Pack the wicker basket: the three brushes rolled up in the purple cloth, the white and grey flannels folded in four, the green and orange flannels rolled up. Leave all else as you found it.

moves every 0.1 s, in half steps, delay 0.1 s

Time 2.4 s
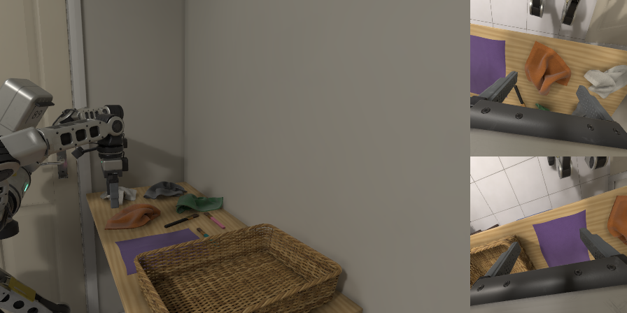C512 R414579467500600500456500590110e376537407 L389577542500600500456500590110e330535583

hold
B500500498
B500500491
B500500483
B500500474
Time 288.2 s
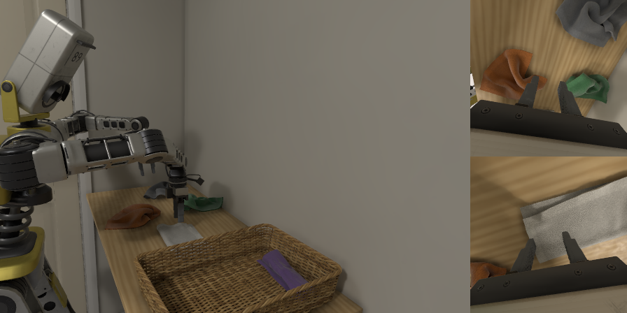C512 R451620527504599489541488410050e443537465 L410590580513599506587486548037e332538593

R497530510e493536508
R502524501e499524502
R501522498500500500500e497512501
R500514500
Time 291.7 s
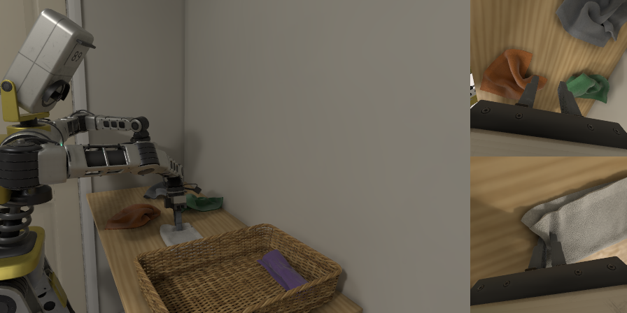C512 R452629525512596475541473413010e435548473 L410590580513599506587486548037e332538593

hold
R501506498
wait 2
R502490496504502502500
R504476493507502504500e530486471
R504470493509502505500
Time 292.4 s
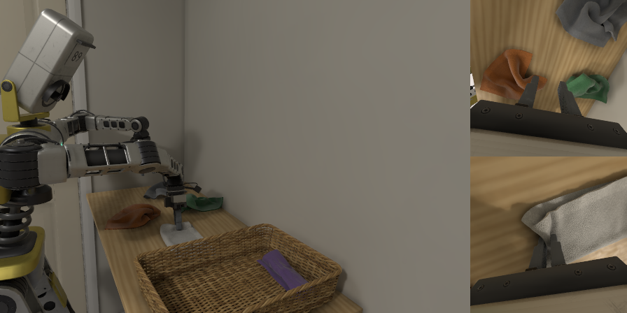C512 R452627525511597477540474412008e436547472 L410590580513599506587486548037e332538593

R505468491509502505500
R507466488510500503500
R508468482509500505500
R509470480507500504500
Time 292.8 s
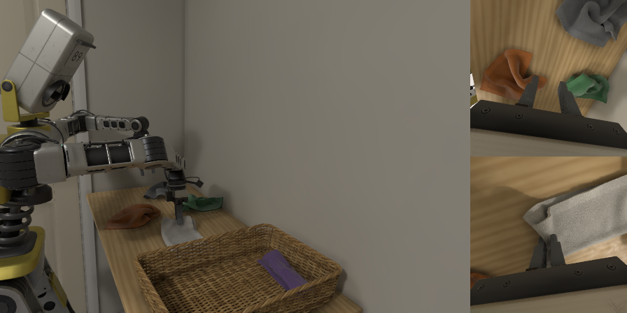C512 R453620522508598483541481411008e443542465 L410590580513599506587486548037e332538593

R511470481507500504500
R509470480509500505500
R510470478509502505500
R512476475509502505500
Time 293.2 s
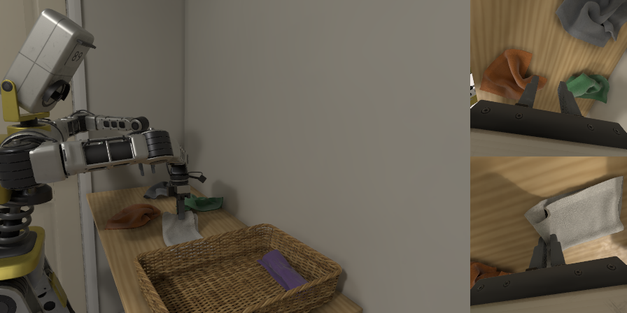C512 R456613517505599489541488410008e448536456 L410590580513599506587486548037e332538593

R514482471509500505500
R515486469509500505500
R515486469510500503500
R515484469510500503500
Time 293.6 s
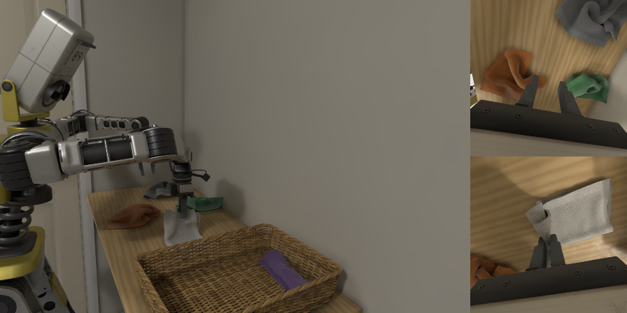C512 R459609511502600496541495409008e453533446 L410590580513599506587486548037e332538593

R514486471507500504500
R508492482
hold
hold
